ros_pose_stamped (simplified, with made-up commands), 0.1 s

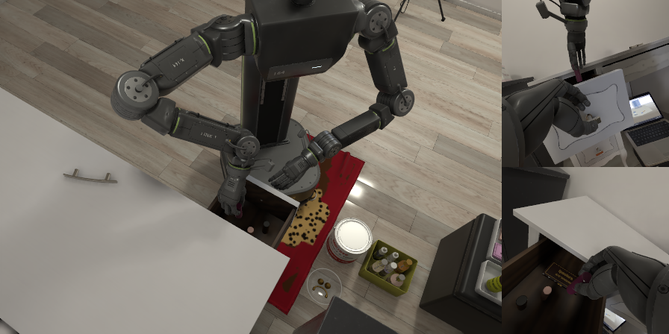R 442 -259 195, 15 13 -98, 71 -71 2, 12, tips 13 27 105, 18 51 105, 4 52 106, -10 46 103, -23 47 92. L 332 -111 114, -7 -63 -77, -61 64 -47, 28, tips 13 -19 104, 18 -60 105, 3 -60 105, -10 -60 102, -23 -62 92. Camera 828 -357 1131, -47 15 -87, 24 97 4
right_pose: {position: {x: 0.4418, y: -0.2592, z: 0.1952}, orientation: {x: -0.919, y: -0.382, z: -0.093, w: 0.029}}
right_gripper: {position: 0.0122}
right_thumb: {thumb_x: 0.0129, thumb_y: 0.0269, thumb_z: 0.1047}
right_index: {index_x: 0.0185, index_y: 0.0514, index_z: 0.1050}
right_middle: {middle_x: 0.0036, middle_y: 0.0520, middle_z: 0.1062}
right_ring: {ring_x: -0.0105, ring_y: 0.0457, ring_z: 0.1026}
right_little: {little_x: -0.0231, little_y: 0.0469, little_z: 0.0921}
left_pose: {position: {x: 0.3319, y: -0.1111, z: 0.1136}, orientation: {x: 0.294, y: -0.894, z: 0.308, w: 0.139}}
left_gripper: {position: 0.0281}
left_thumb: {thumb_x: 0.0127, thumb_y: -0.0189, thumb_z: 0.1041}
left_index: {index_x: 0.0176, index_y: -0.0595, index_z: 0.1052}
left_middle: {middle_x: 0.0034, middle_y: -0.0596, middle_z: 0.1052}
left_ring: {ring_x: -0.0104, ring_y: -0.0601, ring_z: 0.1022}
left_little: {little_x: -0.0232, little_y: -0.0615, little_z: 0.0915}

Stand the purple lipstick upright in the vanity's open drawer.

right_pose: {position: {x: 0.4406, y: -0.2587, z: 0.1274}, orientation: {x: -0.918, y: -0.383, z: -0.094, w: 0.032}}
right_gripper: {position: 0.0005}
right_thumb: {thumb_x: 0.0123, thumb_y: 0.0383, thumb_z: 0.1014}
right_index: {index_x: 0.0179, index_y: 0.0460, index_z: 0.1033}
right_middle: {middle_x: 0.0036, middle_y: 0.0457, middle_z: 0.1039}
right_ring: {ring_x: -0.0105, ring_y: 0.0456, ring_z: 0.1026}
right_little: {little_x: -0.0230, little_y: 0.0469, little_z: 0.0921}
left_pose: {position: {x: 0.3321, y: -0.1111, z: 0.1135}, orientation: {x: 0.294, y: -0.894, z: 0.308, w: 0.139}}
left_gripper: {position: 0.0278}
left_thumb: {thumb_x: 0.0131, thumb_y: -0.0189, thumb_z: 0.1040}
left_index: {index_x: 0.0176, index_y: -0.0597, index_z: 0.1053}
left_middle: {middle_x: 0.0034, middle_y: -0.0592, middle_z: 0.1047}
left_little: {little_x: -0.0231, little_y: -0.0622, little_z: 0.0919}
